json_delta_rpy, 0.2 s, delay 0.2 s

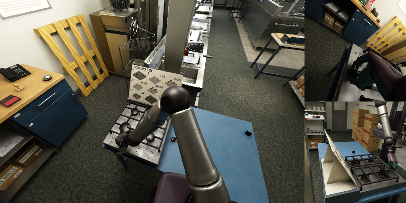R 233 479 83, 0 0 -100, 18 98 0, 28, tips 15 24 124, 24 66 125, 7 68 125, -10 43 56, -22 41 51. Base. Camera 15 184 885, 62 23 -75, 35 -94 0

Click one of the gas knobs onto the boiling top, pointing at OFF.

{"arm": {"grip": 0.14}}
